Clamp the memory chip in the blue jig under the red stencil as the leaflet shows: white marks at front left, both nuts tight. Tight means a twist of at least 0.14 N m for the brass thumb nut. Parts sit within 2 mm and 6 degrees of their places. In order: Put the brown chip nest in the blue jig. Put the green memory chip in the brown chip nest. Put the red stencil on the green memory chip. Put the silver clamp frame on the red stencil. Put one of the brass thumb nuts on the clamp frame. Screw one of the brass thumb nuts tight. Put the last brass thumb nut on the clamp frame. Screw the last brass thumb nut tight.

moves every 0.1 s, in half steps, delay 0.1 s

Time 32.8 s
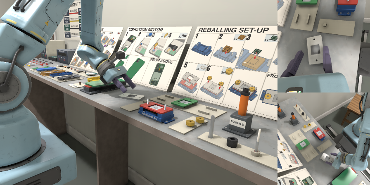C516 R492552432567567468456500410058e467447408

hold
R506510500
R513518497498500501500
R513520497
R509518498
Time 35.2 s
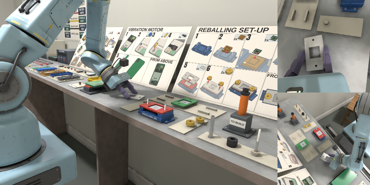C516 R495558433566567468457499410051e471451411

R507466483500504500500
R513454466500508500500
R521448444500514500500
R528448425501518498500
R532468418501520498500e491472440
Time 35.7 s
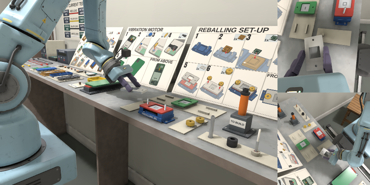C516 R499547423564567463450499413051e465441398

R533488416500520500500
R533500416500520500500
R530498419500520500500
R532500418498520499500
R532500419498518499500
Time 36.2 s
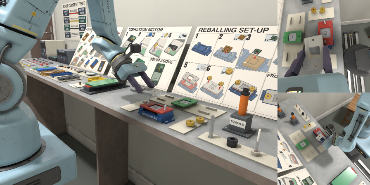C516 R508544400556567451434499424051e466438386

R524500440500514500500
R514500462501508498500
R507504483501504498500
R501506496
hold
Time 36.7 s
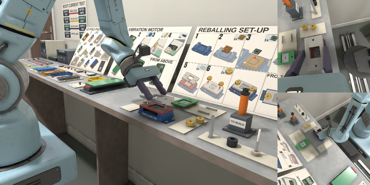C516 R512545388551567446428500431051e467438383

R500502500
hold
hold
hold
R499502502499500502500
R499504502
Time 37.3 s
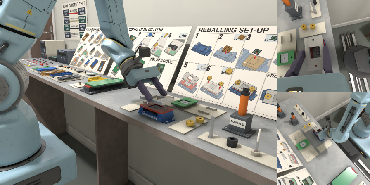C516 R512546388551567446428499431051e468438383

R499504502
R498506499
R500508500
R500510500
R500510500
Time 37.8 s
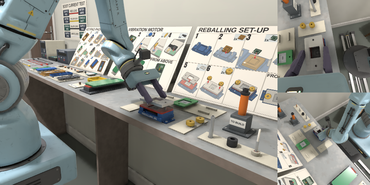C516 R512548388551567446428499431051e470439384

R500510500
R500510500
R500510500
R500508500
R500508500e511506497
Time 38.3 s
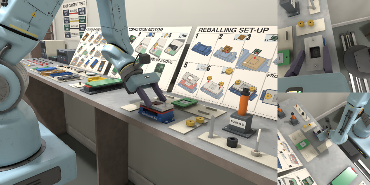C516 R512550388551567446428499431051e472441385

R500506500e511506497
R500504500
R500500500
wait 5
R499500498500500500515
R499500498500500500507
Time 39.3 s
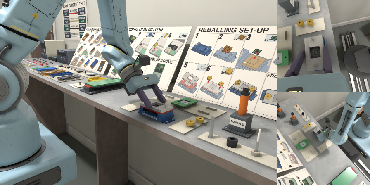C516 R512551388551567446428499431051e473441385

R499498498
hold
R498498499
hold
hold
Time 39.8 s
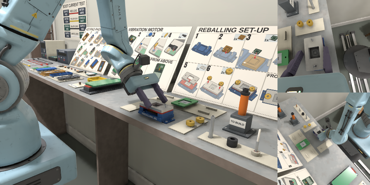C516 R512550388551567446428499431058e473441385

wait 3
R500494500
R502484499501500502500
R514472495508500508500
R529468491517500515471
R548480484528502526500
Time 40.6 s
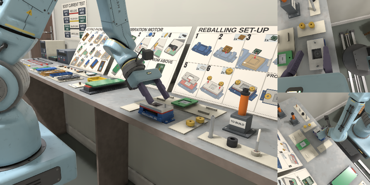C516 R515545387546573450428499431057e467437378

R563494480536502536500
R570500477540500537500
R565500480539500533500
R567514481541500534500e558532414
R570534479542500536500
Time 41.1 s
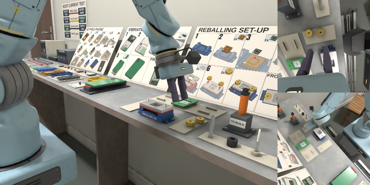C516 R534547381514598485427499431029e474439359

R557538480535500532500
R539530487523500523500
R518518496511500511500
R506512500505500503500
hold
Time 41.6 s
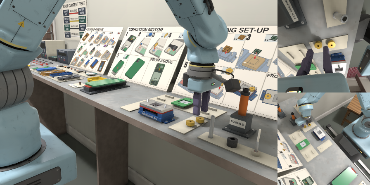C516 R542552379500600500427500431029e487450346

hold
R500502500
hold
hold
R500506500
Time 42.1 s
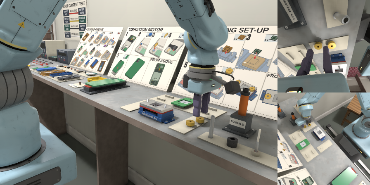C516 R542553379500600500427500431029e487450346

R502514501
R504518501
R502518501
R502516501
R500514500500500500496
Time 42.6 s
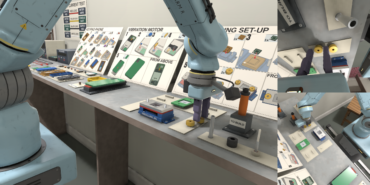C516 R542557379500600500427500431029e490452346

R502510501
R501504502
R503500503
hold
hold
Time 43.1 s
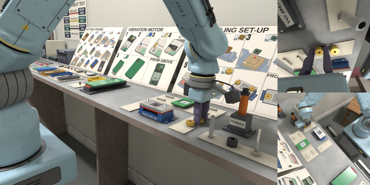C516 R543558379500600500427500431025e491453346

R500500500500500500475
hold
hold
hold
hold
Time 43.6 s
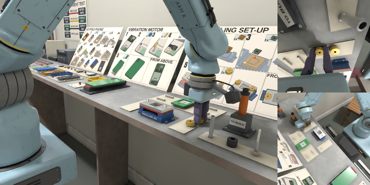C516 R543558379500600500427500431021e491453346

hold
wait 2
R500492500
R498482501500496500500
R487468503500482500500
R472456505500462500500
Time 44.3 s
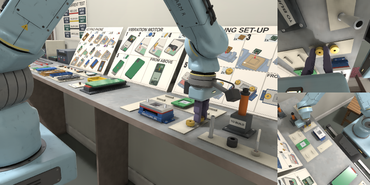C516 R542556379500600500429500429021e488451346

R454448510500434500500
R440448515500412500500
R435470518498406501500
R440494517498410501500e474488481
R453506514500430500500
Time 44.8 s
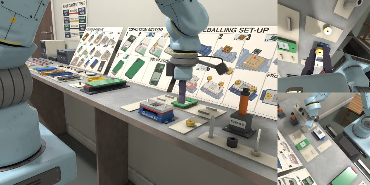C516 R526545383501600499503499400021e477443342

R471508509502456501500
R486508507499478502500
hold
R500502500500500500500
hold
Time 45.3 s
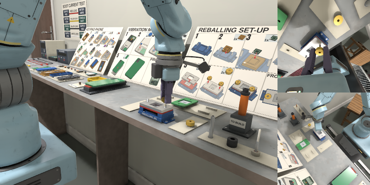C516 R522546385500600500523500403021e476443341

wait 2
R502502501
R504506501
R502506501
R500506500
R499508502
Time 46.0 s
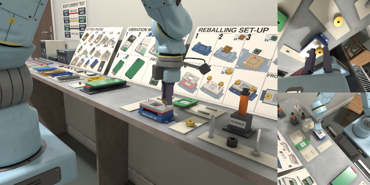C516 R523547385500600500523500403021e477444341

R499510502
R500510500
R500506500
R500504500
R502506501
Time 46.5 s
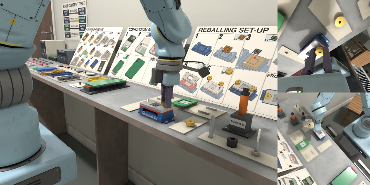C516 R523549385500600500523500403021e478445341

R500500500
hold
hold
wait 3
R496500499500546500500
R492500498500592500500
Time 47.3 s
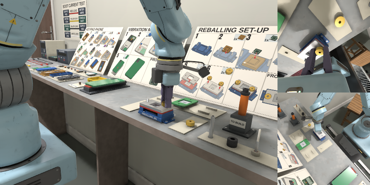C516 R523549385500600500519500402021e478444342

R491500502500608500500
R491500504502608501500
R492500506501606498500
R494500509501606498500
R495500509502610499500
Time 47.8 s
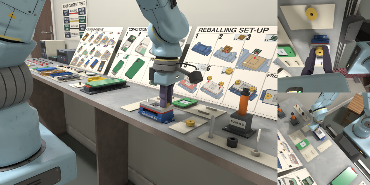C516 R520549385500600499426499433021e473439352

R497500512501608498500
R501500513501608498500
R503500513501608498500
R505498512501608498500
R507498512501608498500
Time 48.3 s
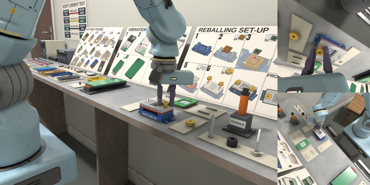C516 R519549388499600499405499530021e471437362

R510498511501606498500
R512498509501608496500
R514498508501606496500e499500520
R515498504501608498500
R516498502501610498500
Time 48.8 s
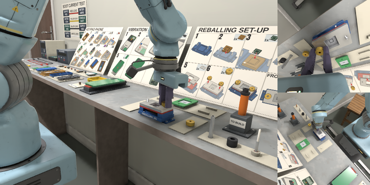C516 R521549390499600500487500599021e470437369

R516498500501608498500
R515498498501606498500
R514498495501608498500
R512498493501608498500
R510498492501610498500
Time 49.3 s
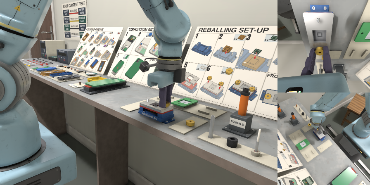C516 R523549389499600500571501570021e469438376

R509498490501608498500
R507498489501608498500
R505498489501608498500
R501498490502608501500
R499498489502606501500
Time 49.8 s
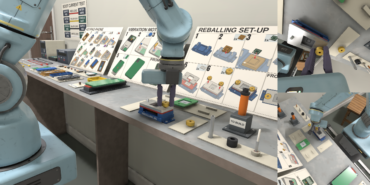C516 R524549387499600500596501473021e468438384

R496498491500606500500e492500521
R496498493500608500500e492502523
R493498494500602500500
R497498497500562500500
R500498500500520500500
